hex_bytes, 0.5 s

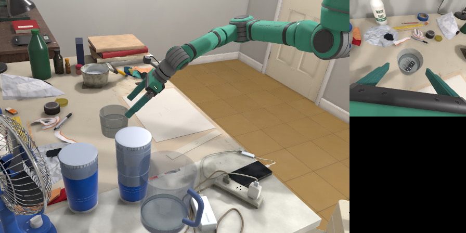R -131 638 1104, -64 77 -4, -6 0 100, 128. Camera 775, 4 52 85, 100 -8 0

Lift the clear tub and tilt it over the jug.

7E4863A0B800800800000
